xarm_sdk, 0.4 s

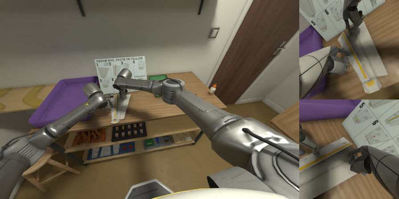R 759 34 31, -29 -10 -95, 88 35 -31, 0, tips 27 85 101, 31 119 131, 5 43 70, -11 41 63. L 638 155 39, -30 -3 -95, -95 -2 30, 0, tips 27 -84 102, 31 -120 129, 5 -43 69, -10 -41 64. Base. Head -14 44. Camera 133 -18 603, 70 -17 -70, -24 -97 0
right.set_servo_cartesian([758.9, 33.6, 31.2, -162.0, -0.6, 111.6])
right.set_gripper_position(0)
right.move_thumb(27.3, 85.3, 101.4)
right.move_index(31.3, 118.6, 131.1)
right.move_middle(5.4, 43.5, 70.3)
right.move_ring(-10.6, 40.7, 63.4)
left.set_servo_cartesian([638.2, 155.4, 39.0, 162.4, -1.5, -88.1])
left.set_gripper_position(0)
left.move_thumb(27.1, -84.4, 102.0)
left.move_index(31.2, -120.3, 129.2)
left.move_middle(5.5, -43.2, 69.2)
left.move_ring(-10.3, -40.8, 63.6)
base.move(0.0, 0.0, 0.0)
head.move(-13.7, 44.1)

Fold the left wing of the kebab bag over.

right.set_servo_cartesian([755.7, 32.0, 23.6, -159.7, -0.2, 111.7])
right.move_thumb(27.3, 85.2, 101.4)
right.move_index(32.0, 118.4, 131.3)
right.move_middle(5.8, 42.9, 70.1)
right.move_ring(-10.3, 40.4, 63.6)
left.set_servo_cartesian([638.8, 163.9, 38.0, 160.2, -0.1, -93.2])
left.move_thumb(27.0, -84.6, 102.6)
left.move_index(31.1, -117.8, 131.1)
left.move_middle(5.7, -43.4, 68.7)
left.move_ring(-10.4, -40.4, 63.9)
base.move(-0.1, -0.1, 0.0)
